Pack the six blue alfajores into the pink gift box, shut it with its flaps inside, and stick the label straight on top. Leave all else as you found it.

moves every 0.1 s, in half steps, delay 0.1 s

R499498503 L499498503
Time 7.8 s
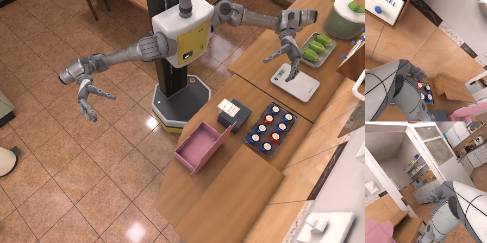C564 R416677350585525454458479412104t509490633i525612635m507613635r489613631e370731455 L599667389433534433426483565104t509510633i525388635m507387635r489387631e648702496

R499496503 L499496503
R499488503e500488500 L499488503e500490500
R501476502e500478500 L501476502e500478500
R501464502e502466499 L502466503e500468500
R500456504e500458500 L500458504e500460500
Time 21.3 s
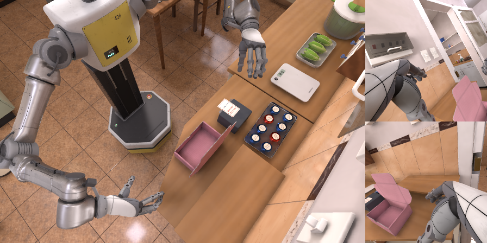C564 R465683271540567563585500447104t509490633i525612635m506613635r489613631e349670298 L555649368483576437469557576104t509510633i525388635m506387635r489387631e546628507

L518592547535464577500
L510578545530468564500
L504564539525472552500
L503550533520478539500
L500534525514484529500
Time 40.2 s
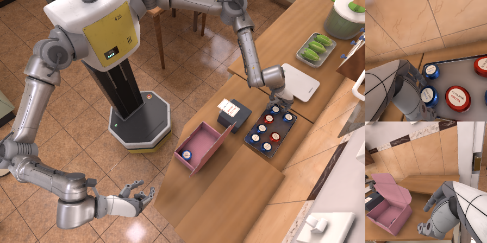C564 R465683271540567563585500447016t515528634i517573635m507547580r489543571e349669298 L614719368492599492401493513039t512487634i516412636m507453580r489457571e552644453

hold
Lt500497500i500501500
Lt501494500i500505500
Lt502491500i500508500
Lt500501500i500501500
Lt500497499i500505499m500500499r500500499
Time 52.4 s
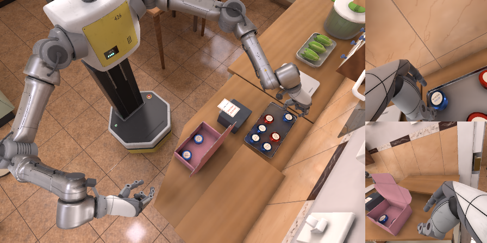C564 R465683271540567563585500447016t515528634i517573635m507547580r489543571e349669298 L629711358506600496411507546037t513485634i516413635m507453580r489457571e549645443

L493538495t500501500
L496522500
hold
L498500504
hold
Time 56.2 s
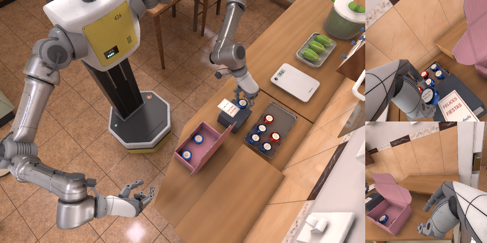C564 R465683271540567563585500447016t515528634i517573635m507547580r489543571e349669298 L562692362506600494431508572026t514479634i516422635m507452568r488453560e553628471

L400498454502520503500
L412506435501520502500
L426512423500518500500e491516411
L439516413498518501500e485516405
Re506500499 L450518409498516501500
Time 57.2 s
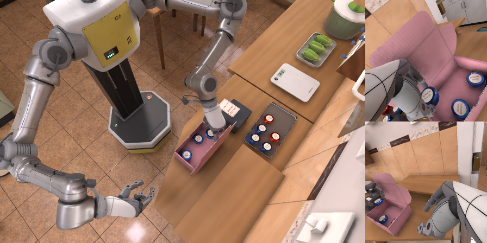C564 R464683270540566563585500447016t515528634i517573635m507547580r489543571e349669298 L527700327503600495455506589026t514479634i516422635m507452568r488453560e547637435

hold
hold
hold
hold
L502498503
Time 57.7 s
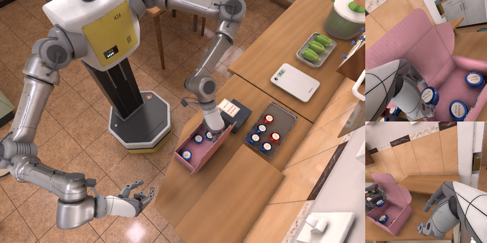C564 R464683271540567563585500447016t515528634i517573635m507547580r489543571e349669298 L527701326503600494455507589026t514479634i516422635m507452568r488453560e547637435

L503498505
hold
hold
hold
L499504503
L501512502
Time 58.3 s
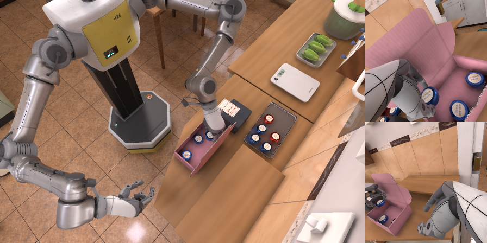C564 R464683271540567563585500447016t515528634i517573635m507547580r489543571e349669298 L527701326503600494454507589026t514479634i516422635m507452568r488453560e547637435

L501526502500502500500
L501538502
L501546502
L501550502
L499548503e494532494
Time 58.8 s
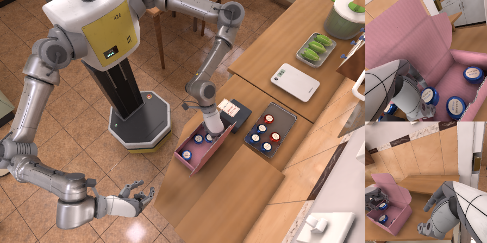C564 R465683271540567563585500447016t515528634i517573635m507547580r489543571e349669298 L528710326503600494455507589026t514479634i516422635m507452568r488453560e546645435

L498544504
L499532503
L499518503
L499508503
hold
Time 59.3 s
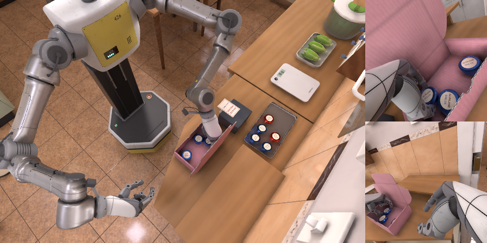C564 R465683271540567563585500447016t515528634i517573635m507547580r489543571e349669297 L528719326503600494455507589026t514479634i516422635m507452568r488453560e546650434

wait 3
Lt501494499i501505499
Lt500501500i500501500
Li500499500
hold
Lt500501500i500499500
Li500499500
Lt500502500i500498500
hold
L500488504m500500501r500501501
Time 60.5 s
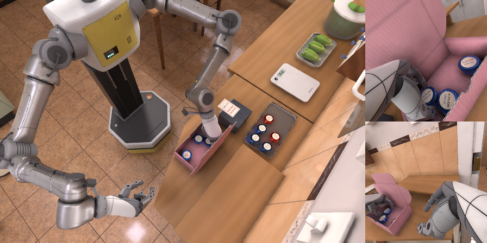C564 R464683271540567563585500447016t515528634i517573635m507547580r489543571e349669297 L528719326503600494455507589031t513482634i516419635m507452568r488453560e545650434

L500472504t500499500m500501506r500502505
L499444503t500499500i500499500r501503507
L499418503m500500506r501502507e506442499
L505406518498494501500m500500506r500501506e510436510
L512410541496484505500m500500506r500500504e516448537
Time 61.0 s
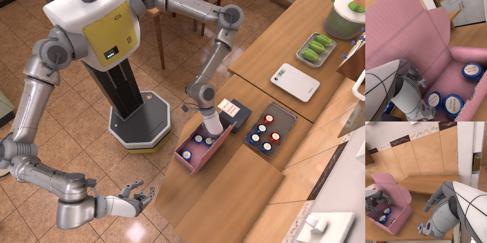C564 R465683271540567563585500447016t515528634i517573635m507547580r489543571e349669298 L528709326503600494455507589031t513482634i516417635m507452574r489456567e547643435

L521430562492474509500e520472555
L528454574490468510500m500500502e521488564
L533474573490466510500e518500564
Re508506498 L538484566488464511500e512508562
L544488558488464511500e510508554
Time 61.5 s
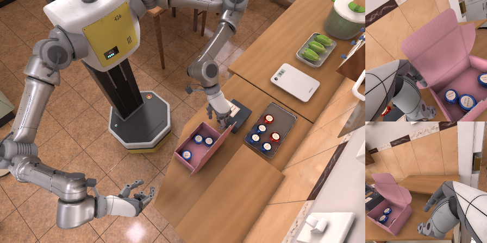C564 R465683271540567563585500447016t515528634i517573635m507547580r489543571e349670297 L534693342498599485434510574031t513482634i516417635m507453580r489456571e552636453

L548492551490464510500
L553496541489466509500
L558500533487466510500
L564502523487464510500
L569506516488464511500
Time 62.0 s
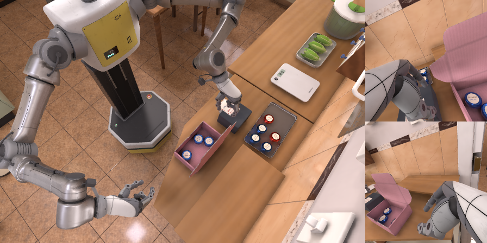C564 R464683271540567563585500447016t515528634i517573635m507547580r489543571e349669298 L546691351496596474415510551031t513482634i516417635m507453580r489456571e553639463

L572510505487464510500e499516503
L575514499489464509500
L579518494489464509500
L582518490487466510500
L582518490487466510500
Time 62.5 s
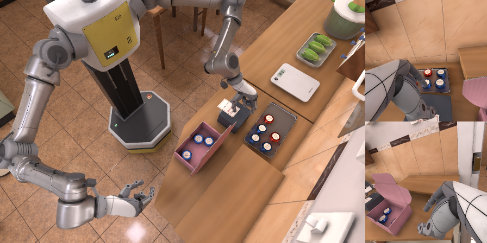C564 R465683271540567563585500447016t515528634i517573635m507547580r489543571e349669297 L565694351497593462402505520031t513482634i516417635m507453580r489456571e553644465

L582518490486464508500e495522471
L580526491488464507500
L575536490488466507500
L561546493490474506500
L535544496493484504500
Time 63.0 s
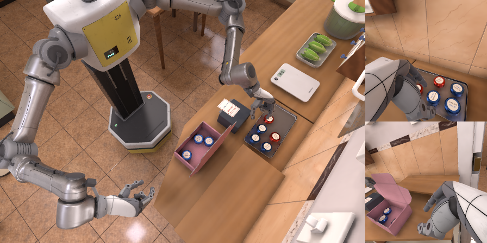C564 R464683271540567563585500447016t515528634i517573635m507547580r489543571e349669298 L589702347502587451401495487031t513482634i516417635m507453580r489456571e551652457

L514532501
L504514502499498498500
hold
L497498502
hold
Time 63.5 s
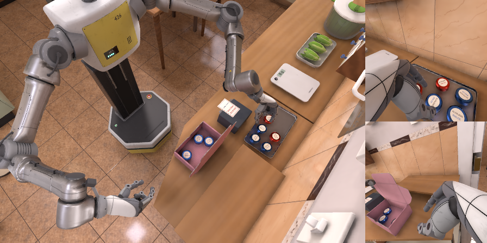C564 R464683271540567563585500447016t515528634i517573635m507547580r489543571e349669298 L592708347504586450402494482031t513482634i516417635m507453580r489456571e550655456

L499506498t500504500i500496500
L500518491500498500500t499505500i500495500
L501534486e490518471
L501546486i500498500e489524472
L500544488e489526476
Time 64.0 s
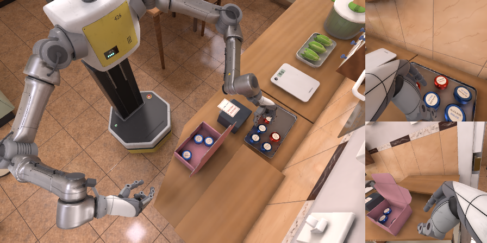C564 R465683271540567563585500447016t515528634i517573635m507547580r489543571e349669298 L592713344504587450402494481038t513486634i516412635m507453580r489456571e549659452

L501532497e491520484
L498514501
hold
L500500504
hold
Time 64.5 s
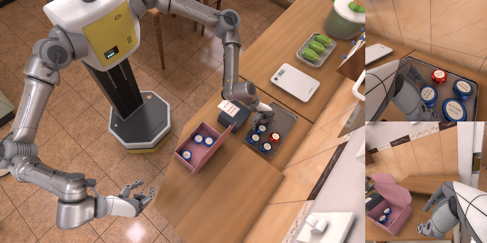C564 R464683271540567563585500447016t515528634i517573635m506547580r489543571e349669298 L592719343504587450402494481039t512487634i516412635m507453580r489456571e548661451

hold
Lt501498500i500504500
Lt501494500i500507500
Lt502491500i500506500
Lt502492500i500505500
Lt500499500i500505500
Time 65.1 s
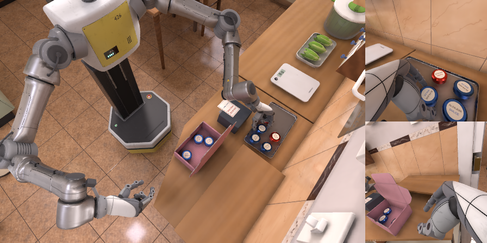C564 R465683271540567563585500447016t515528634i517573635m507547580r489543571e349669298 L592719343504587450402494481030t513482634i516417635m507453580r489456571e548661451

Lt499502500i500503500
Lt500497499i501506499m500500498r500500499
Lt500490498i501509498m500500496r500500497
Lt501489498
Lt501488498i501511498m500500497r500500497
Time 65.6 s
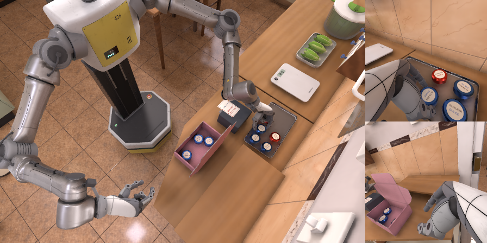C564 R465683271540567563585500447016t515528634i517573635m507547580r489543571e349669298 L592719343504587450402494481027t514480634i517421635m507453578r489456570e548661451

Lt501489499m500500497r500500497
Lt501489499m500500497r500500497
L499490503t501489499m500500497r500500497
L499474503t501489498m500500497r500499497
L499448503t501489498m500500497r500499497
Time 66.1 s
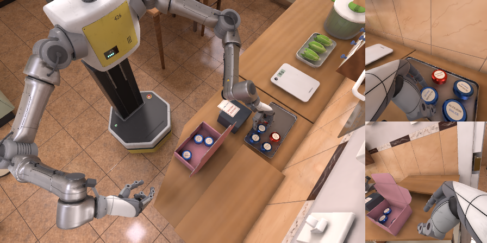C564 R465683271540567563585500447016t515528634i517573635m507547580r489543571e349669298 L592718343504587450402494481026t514479634i517421635m507452572r489456564e548661451

L499420503t501489498m500500497r500499497
L484408504500498500500t501489498m500499497r500499498e512452500
L462410510t501490498e511452507
L435432514500496500500t501490498r500498499e508468509
L411462518501496502500t501489498e503488510
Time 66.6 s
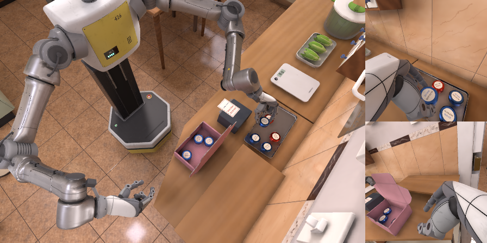C564 R465683271540567563585500447016t515528634i517573635m507547580r489543571e349669298 L588698344506586450402495480026t514479634i517421635m507452568r489454561e551652453

L396486520501496502500t501489498e500502500
L394492519501494502500t501489498e498506497
L392494516501494502500t501489498e496510484
L389496508501494502500t501490498e492514470
L391498495501494502500t501490498e486516448
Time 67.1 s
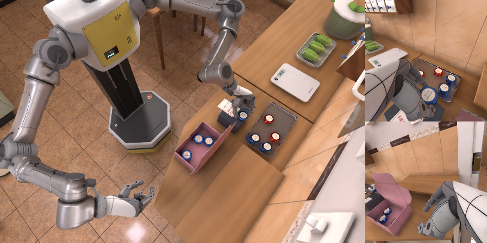C564 R464683271540567563585500447016t515528634i517573635m507547580r489543571e349669298 L558694348508586450404494474026t514479634i517421635m507451568r489453560e551652453

L394500475501494502500t501490499e480518429
L401502455501494502500t501489499e471518408
L411504438501492502500t501489499e461516396
L425506425500492500500t501489498e453516393
L438508416500494500500t501489498e448510396
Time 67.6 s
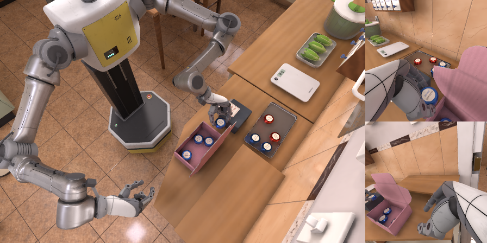C564 R465683271540567563585500447016t515528634i517573635m507547580r489543571e349669297 L536695337511586450405494468026t514479634i517421635m507451568r489453560e545655436

L448510412500496500500t501489498e443506401
L453510414500496500500t501489498e440504407
L463514431500496500500t501489498e447506427
L478522457t501489498e464510456
L491520484t501489498
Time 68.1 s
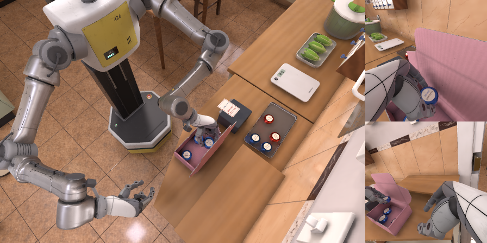C564 R464683270540567563585500447016t515528634i517573635m507547580r489543571e349669297 L524699315513587452407494464026t514479634i517421635m507451568r489453560e530657410

L500510500t501489498
Lt501489498
Lt501489498
Lt501489498
Lt501489498
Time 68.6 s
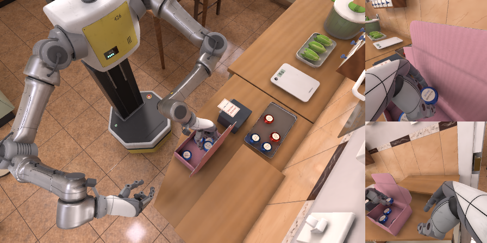C564 R464683271540567563585500447016t515528634i517573635m507547580r489543571e349669297 L524701315513587452407494464026t514479634i517421635m507451568r489453560e529658410

L499500503t501489498
L499506503t501489498
L499512503t501489498
L501526502t501489498
L501538502498500501500t501489498
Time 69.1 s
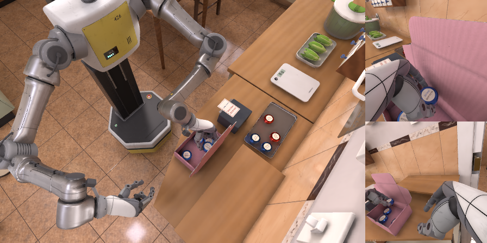C564 R464683271540567563585500447016t515528634i517573635m506547580r489543571e349669297 L524703315513586451407494464026t514479634i517421635m507451568r489453560e529659410

L499546503t501489498
L500548504t501489498e491522500
L500550504t501489498e490520499
L499544503t501489498e490520499
L499532503t501489498
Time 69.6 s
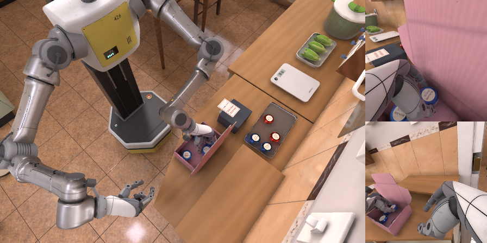C564 R465683271540567563585500447016t515528634i517573635m507547580r489543571e349669298 L524716315513586451407494464026t514479634i517421635m507451568r489453560e527665411

L499518503
L500508504
hold
hold
hold
hold
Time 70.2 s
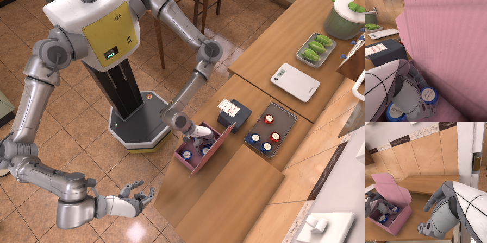C564 R464683271540567563585500447016t515528634i517573635m507547580r489543571e349669297 L524720315513586451407493464028t513481634i517421635m507451568r489453560e526668411

Lt500495499i500505499
Lt500501500i500501500
Li500499500
hold
Lt500500499i500499500
Lt500501500i500499500
L499488503
L499470503
L502444503
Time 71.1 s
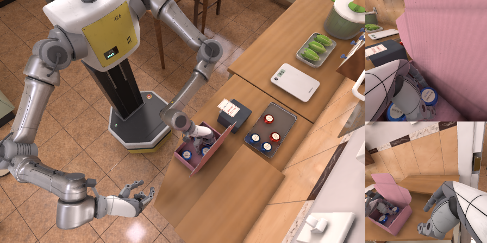C564 R465683271540567563585500447016t515528634i517573635m507547580r489543571e349669298 L524718315513586451407493464031t513482634i517419635m507451568r489453560e526668411

L500416504i500499500m500501504r500502503e511456491
L506406519502502499500m500501506r500503507e524448505
L520410544503506501500i500499500m500500506r500503507e540452530
L534432572505508501500i500499500m500500507r500501506e553462557
L545452592507510500500m500500506r500500504
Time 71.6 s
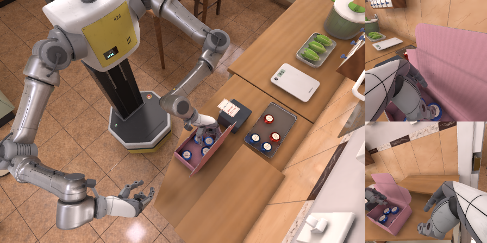C564 R464683270540566563585500447016t515528634i517573635m507547580r489543571e349669298 L527698320511587451406494467031t513482634i517418635m507452574r489456567e532658414

L556468597508514502500m500501504r500500503
L565476594508516502500m500500502e555478604
L578484580510516501500m500500501e546468596
L594494559511516503500r500500501
L603504531511518503500
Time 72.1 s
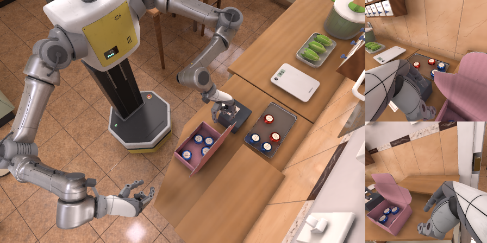C564 R464683271540567563585500447016t515528634i517573635m507547580r489543571e349669298 L543691342505590457402495479031t513482634i517417635m507453580r489456571e547651439

L609512502508516502500
L608520480507514500500e503488505
L605524466507514500500
L598530462507512500500
L590544465504510500500
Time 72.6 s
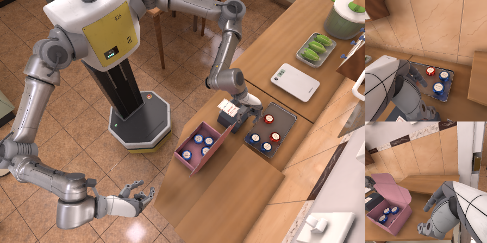C564 R465683271540567563585500447016t515528634i517573635m507547580r489543571e349669298 L571697339497594465400494492031t513482634i517417635m507453580r489456572e550647446

L569550472502508499500
L538546485
L514532497499502498500
L501516502
hold
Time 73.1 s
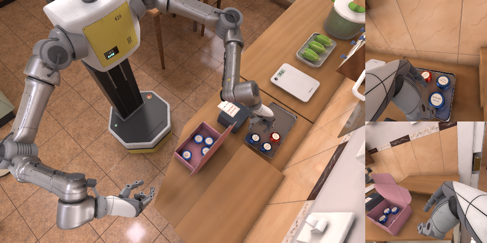C564 R465683271540567563585500447016t515528634i517573635m507547580r489543571e349669298 L583707334494594468400493498031t513482634i517417635m507453580r489456572e547652440

hold
hold
hold
L499512494t500502500i500497500
L499526487t499505500i499494500e488512475
L500542484e485520469
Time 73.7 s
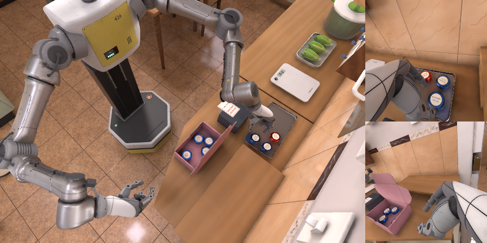C564 R464683271540567563585500447016t515528634i517573635m507547580r489543571e349669298 L583708334495594467400494497031t513482634i517416635m507453580r489456572e547653439

L499548487i500497500e484526472
L499542494498498501500
L500524500
hold
L499500503
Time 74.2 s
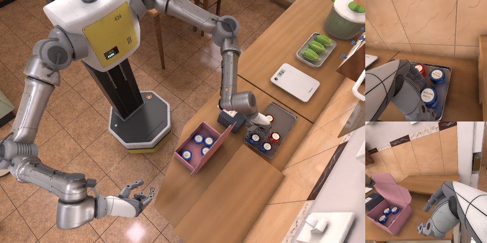C564 R465683270540567563585500447016t515528634i517573635m507547580r489543571e349669298 L583719330494594467400493497039t512487634i516411635m507453580r489456572e544658435

hold
hold
hold
Lt500498500i500502500
Lt501495500i500506500
Lt501492500i500509500
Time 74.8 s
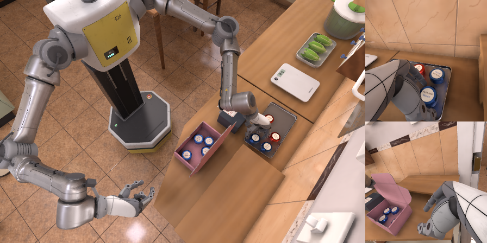C564 R465683271540567563585500447016t515528634i517573635m507547580r489543571e349669298 L583719330495594467400493497037t513486634i516412635m507453580r489456572e544658435

Lt501491500i500505500
Li500504500
Lt499503500i500502500
Lt499500499i500507499m500500499r500500498
Lt500494499i501511499m500500496r500500497
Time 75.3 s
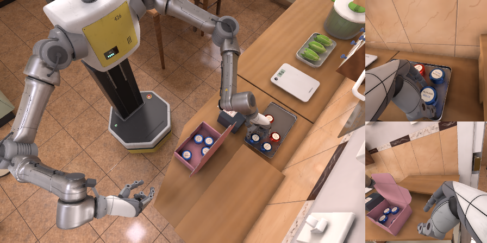C564 R464683271540567563585500447016t515528634i517573635m507547580r489543571e349669298 L583719330495594467400493497029t513481634i516419635m507453580r489456571e544658435

Lt500490499r500500497
Lt501487499i501510499m500500497r500500497
Lt501487498i501511498m500500497r500500497
Lt501488498i501512498m500500497r500500497
L499496503t500488498m500500497r500500497
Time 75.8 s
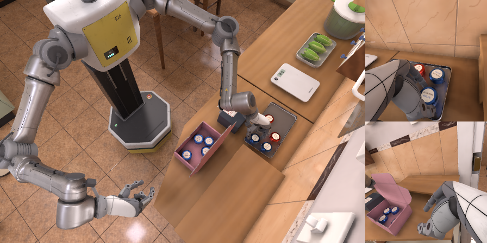C564 R464683271540567563585500447016t515528634i517573635m507547580r489543571e349669298 L583719330495594467400493497026t514479634i516421635m507453574r489456566e544658435

L499480503t500489498m500500497r500499497
L499458503t500489498m500500497r500499497
L500428504t500489498m500500497r500499497
L495408507500502500500t500489498m500499497r500499498e512450505
L472408520500510500500t500488498e518450524
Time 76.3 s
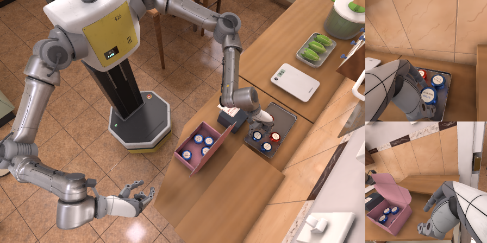C564 R465683271540567563585500447016t515528634i517573635m507547580r489543571e349669298 L583706330495594466400493497026t514479634i516422635m507452569r489455561e546651436

L445424533502520499500t500488499r500499499e521458545
L422452549500528500500t500488499e523474561
L410476556501532502500t500488498e520484567
L402492558501534502500t500489498
L400494555501536502500t500490498i501511498
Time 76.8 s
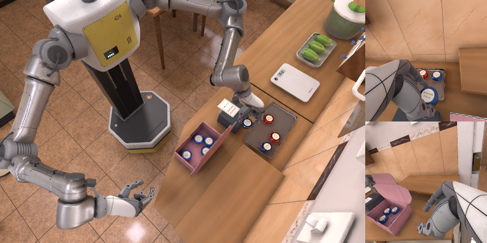C564 R464683271540567563585500447016t515528634i517573635m507547580r489543571e349669298 L563695342489594468402495520027t514479634i516422636m507452568r489454560e552644453

L399496544502538503500t500490498
L398494531502538503500t500489498e504494532
L401498508501540502500t500488498i501512498e501494506
L404502486501540502500t500488498
L410504459501540502500t500488498
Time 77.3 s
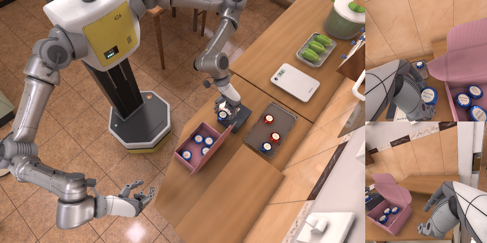C564 R464683271540567563585500447016t515528634i517573635m507547580r489543571e349669298 L537694346479594475414495552027t514480634i516422636m507452568r489454560e553644459

L418504436501540502500t500488498
L427506420501538502500t500488498e483502418
L434508413501536502500t500488498e477502412
L439508410498534501500t500489498e472506410
L445512416498530501500t500489498e469510418
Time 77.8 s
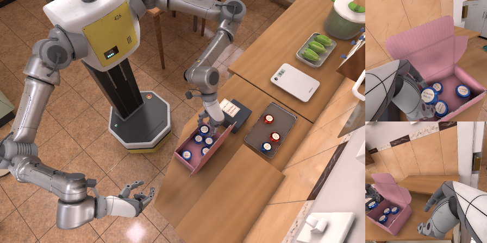C564 R465683270540567563585500447016t515528634i517573635m507547580r489543571e349669298 L519696328472595484434493575027t514480634i516422636m507452568r489454560e549645443

L462518441497520499500t500489498e475510440
L480524470497512499500t500488498e483520466
L492518491t500488498e491516484
Lt500488498
Lt500488498
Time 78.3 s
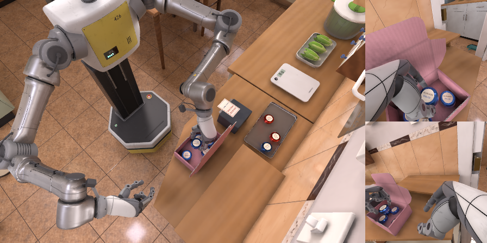C564 R465683271540567563585500447016t515528634i517573635m507547580r489543571e349669298 L512701317470594488445493583027t514480634i516422636m507452568r489454560e544647430

Lt500488498
L501500502t500488498
L501504502t499488498
L501512502t499488498
L499526503t499488498
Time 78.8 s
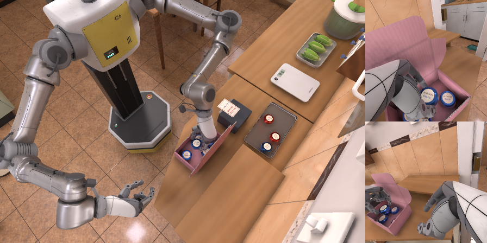C564 R464683271540567563585500447016t515528634i517573635m507547580r489543571e349669298 L512701317470594487445494583027t514480634i516422636m507452568r489454560e544648430

L501540502t499488498i502512498
L501548502t499488498
L502550503t499488498
L500548504t499488498
L499544503t499488498
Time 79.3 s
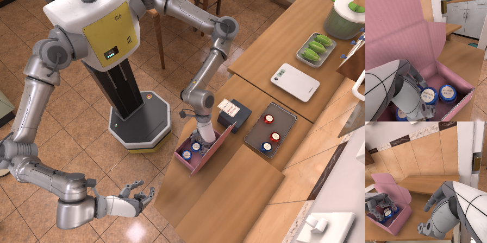C564 R465683271540567563585500447016t515528634i517573635m506547580r489543571e349669298 L513714317469594487445493583027t514480634i517422636m507452568r489454560e542657430

L499532503t499488498
L499520503t499488498
L499508503t499488498
Lt499488498
Lt499488498
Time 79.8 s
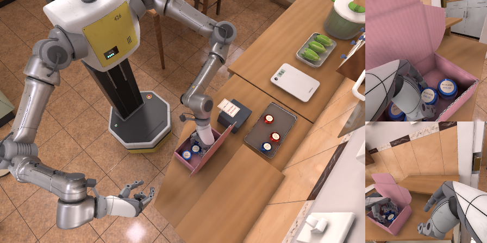C564 R464683271540567563585500447016t515528634i517573635m507547580r489543571e349669298 L512720317470594487445494583027t514480634i517422636m507452568r489454560e541661430

Lt499488498
Lt499488498
Lt499491498i501509498
Lt500497500i500503500
Lt500501500i500499500
hold
Li500499500
Lt500501500
Lt499503500i500497500
hold
Lt500501500m500500501r500500501
Lt500499500i500498500m500501506r500502505
L500496504t500498500i500499500m500502508r500503507
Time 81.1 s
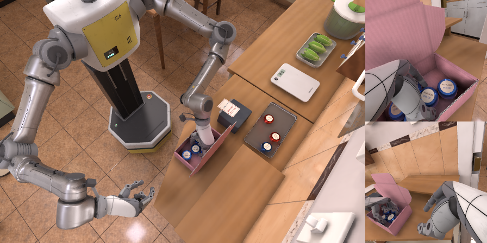C564 R465683271540567563585500447016t515528634i517573635m507547580r489543571e349669298 L512720317470594487445494583034t513484634i516417636m507452568r489454560e541661430

L500482504m500501508r500502507e502484496
L499462503m500500506r500501505e505470493
L501434502t500499500r500500504e509456495
L501416506500498500500e512448500
L514408524498494501500m500500501e518446515
